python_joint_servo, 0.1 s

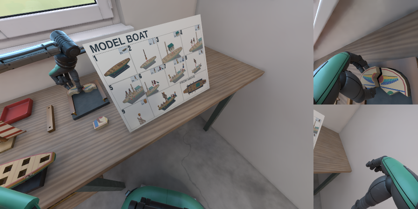R joints 85 100 -11 130 93 -86 33, 419 -341 348, 33 -11 -94, 94 1 33, 96, tips 15 -12 123, 21 106 124, 4 106 125, -13 107 122, -28 104 102. L joints 121 70 -105 93 59 -105 91, 526 498 47, -26 5 -96, -22 -97 1, 45, tips 16 -15 124, 24 -75 125, 6 -76 125, -10 -42 56, -22 -42 51. Torso joints 106. Base. Camera 226 17 365, 61 16 -77, 18 -98 -6
right.servo_j([1.486, 1.750, -0.195, 2.263, 1.628, -1.494, 0.580])
right.gripper.move(0.096)
right.move_thumb(0.015, -0.012, 0.123)
right.move_index(0.021, 0.106, 0.124)
right.move_middle(0.004, 0.106, 0.125)
right.move_ring(-0.013, 0.107, 0.122)
right.move_little(-0.028, 0.104, 0.102)
left.servo_j([2.110, 1.229, -1.837, 1.631, 1.031, -1.824, 1.587])
left.gripper.move(0.045)
left.move_thumb(0.016, -0.015, 0.124)
left.move_index(0.024, -0.075, 0.125)
left.move_middle(0.006, -0.076, 0.125)
left.move_ring(-0.010, -0.042, 0.056)
left.move_little(-0.022, -0.042, 0.051)
torso.move(0.106)
base.move(0.000, 0.000, 0.000)

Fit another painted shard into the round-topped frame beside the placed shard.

right.servo_j([1.488, 1.751, -0.197, 2.262, 1.629, -1.492, 0.579])
left.servo_j([2.103, 1.222, -1.836, 1.627, 1.032, -1.821, 1.593])
left.gripper.move(0.031)
left.move_thumb(0.016, -0.027, 0.122)
left.move_index(0.024, -0.070, 0.124)
left.move_middle(0.006, -0.069, 0.123)
left.move_ring(-0.010, -0.043, 0.056)
left.move_little(-0.021, -0.041, 0.051)
